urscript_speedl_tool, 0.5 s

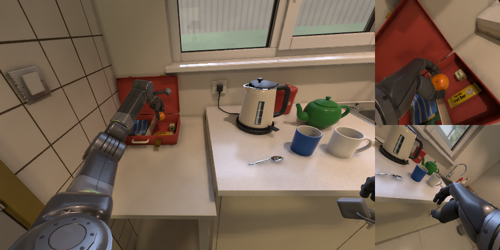R 365 331 184, 25 91 34, 54 -42 73, 20, tips 15 29 124, 23 64 125, 6 65 125, -10 40 66, -21 39 60. L -175 393 749, 1 100 5, -9 5 -99, 45, tips 15 -15 124, 23 -74 125, 6 -75 125, -10 -42 56, -22 -41 51. Base. Head 43 28. Camera 1353, -3 53 85, 100 6 0

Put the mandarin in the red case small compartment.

speedl(in_tool([0.000, 0.000, 0.000, 0.00, 0.00, 0.00]), a=5) # right
rq_move(201) # right
set_thumb([0.000, 0.000, 0.000]) # right
set_index([0.000, 0.000, 0.000]) # right
set_middle([0.000, 0.000, 0.000]) # right
set_ring([0.000, 0.000, 0.000]) # right
set_little([0.000, 0.000, 0.000]) # right
speedl(in_tool([-0.016, -0.025, 0.107, 0.02, 0.00, -0.04]), a=5) # left
rq_move(175) # left
set_thumb([0.000, 0.000, 0.000]) # left
set_index([0.000, 0.000, 0.000]) # left
set_middle([0.000, 0.000, 0.000]) # left
set_ring([0.000, 0.000, 0.000]) # left
set_little([0.000, 0.000, 0.000]) # left
set_base([0.000, 0.000, 0.000])
set_head([0.00, 0.00])
